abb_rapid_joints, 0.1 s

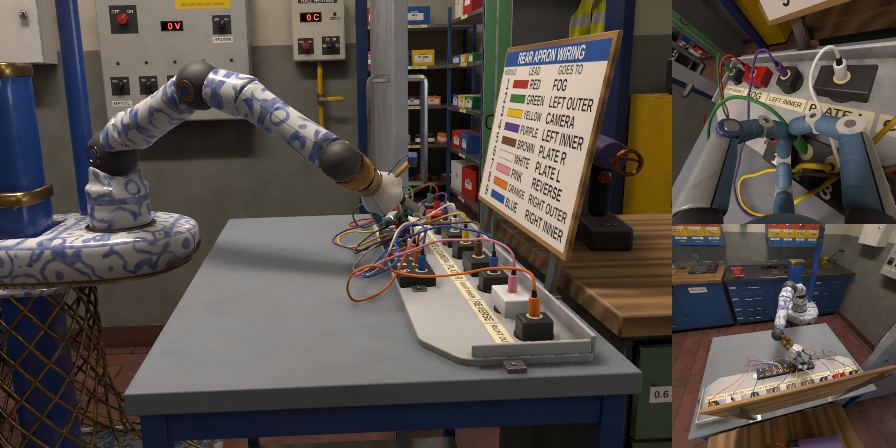R joints 40 59 14 65 55 60 45, 708 -167 926, 58 62 -53, -3 -63 -78, 3, tips 0 -3 132, 12 7 132, -10 6 131. Torso joints 493. Base. Camera 510 -1460 1203, 3 97 -22, 100 -4 -3
MoveAbsJ [40.1,58.6,14.2,64.8,54.9,59.6,45.2], vmax, fine, tool0;
g_MoveTo 3.3;
Set_thumb [0.0,-3.1,132.1];
Set_index [12.0,7.3,132.1];
Set_middle [-10.4,5.6,130.9];
Set_torso [493.3];
Set_base [0.0,0.0,0.0];

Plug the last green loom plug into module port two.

MoveAbsJ [35.4,55.6,8.3,63.3,48.2,60.0,53.3], vmax, fine, tool0;
g_MoveTo 0.0;
Set_thumb [0.0,-1.0,130.6];
Set_index [9.1,5.5,130.4];
Set_middle [-9.2,5.5,130.1];
Set_base [0.0,0.1,0.0];
